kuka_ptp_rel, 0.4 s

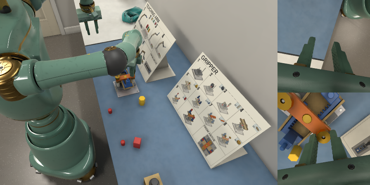R joints 104 9 -114 78 -104 81 -106, 525 -31 107, -1 0 -100, 53 85 -1, 25. L joints 106 48 -84 130 140 -119 33, 373 174 259, 0 1 -100, -100 0 0, 33. Torso joints 287. Base. Camera 316 -755 847, 20 61 -77, 95 -31 0

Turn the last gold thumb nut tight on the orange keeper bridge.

R: PTP_REL {A1 -0.89, A2 0.31, A3 1.32, A4 -0.32, A5 -1.37, A6 1.08, A7 23.13}
R: GRIP(19.6)
L: PTP_REL {A1 -0.03, A2 0.01, A3 0.00, A4 -0.04, A5 -0.01, A6 -0.01, A7 -0.05}
